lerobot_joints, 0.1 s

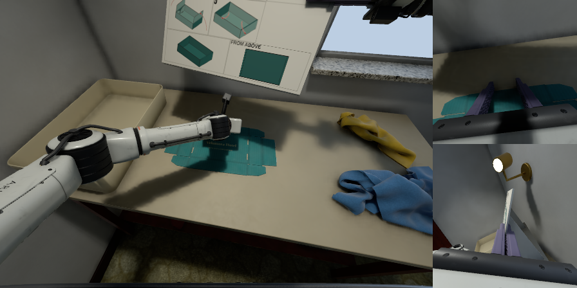R joints 107 55 -105 66 2 57 -53, 634 -208 433, 38 92 -8, 78 -37 -50, 3. L joints 67 5 -92 65 20 -55 77, 681 -33 17, 76 -11 -64, -14 -99 0, 60. Torso joints 355. Base. Head 0 50. Camera 146 0 519, 64 0 -77, 0 -100 0
{"right_j1.pos": 107.4, "right_j2.pos": 54.5, "right_j3.pos": -105.2, "right_j4.pos": 66.4, "right_j5.pos": 2.3, "right_j6.pos": 57.1, "right_j7.pos": -53.0, "right_grip.pos": 2, "left_j1.pos": 66.6, "left_j2.pos": 4.6, "left_j3.pos": -91.8, "left_j4.pos": 64.7, "left_j5.pos": 20.0, "left_j6.pos": -54.7, "left_j7.pos": 76.6, "left_grip.pos": 47, "t1.pos": 355.1, "forward.pos": 0.0, "left.pos": 0.0, "turn_left.pos": 0.0, "pan.pos": 0.1, "tilt.pos": 50.5}

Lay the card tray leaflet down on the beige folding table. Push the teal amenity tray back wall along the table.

{"right_j1.pos": 106.8, "right_j2.pos": 54.7, "right_j3.pos": -104.7, "right_j4.pos": 66.5, "right_j5.pos": 3.1, "right_j6.pos": 57.0, "right_j7.pos": -53.7, "right_grip.pos": 0, "left_j1.pos": 66.4, "left_j2.pos": 4.8, "left_j3.pos": -91.9, "left_j4.pos": 65.1, "left_j5.pos": 20.1, "left_j6.pos": -54.7, "left_j7.pos": 76.7, "left_grip.pos": 47, "t1.pos": 355.0, "forward.pos": -0.1, "left.pos": 0.0, "turn_left.pos": 0.0, "pan.pos": 0.1, "tilt.pos": 50.4}
